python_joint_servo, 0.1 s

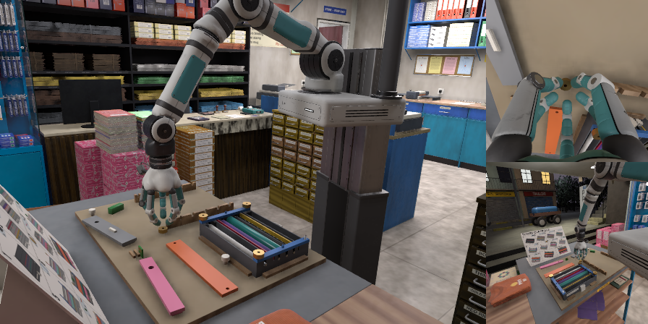R joints -15 60 90 0 31 -141, 608 145 58, 0 0 -100, -91 41 0, 33, tips 0 -25 147, 23 -8 147, 14 20 147, -14 20 146, -23 -7 146. Torso joints 886. Base. Camera 689 1080 485, -30 -91 -27, -95 31 2
arm.servo_j([-0.257, 1.039, 1.567, 0.005, 0.533, -2.466])
arm.gripper.move(0.033)
arm.move_thumb(0.000, -0.025, 0.147)
arm.move_index(0.023, -0.008, 0.147)
arm.move_middle(0.014, 0.020, 0.147)
arm.move_ring(-0.014, 0.020, 0.146)
arm.move_little(-0.023, -0.007, 0.146)
torso.move(0.886)
base.move(0.000, 0.000, 0.000)

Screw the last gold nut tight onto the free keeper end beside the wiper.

arm.servo_j([-0.258, 1.055, 1.553, 0.005, 0.530, -2.464])
arm.move_index(0.023, -0.007, 0.147)
arm.move_ring(-0.014, 0.020, 0.147)
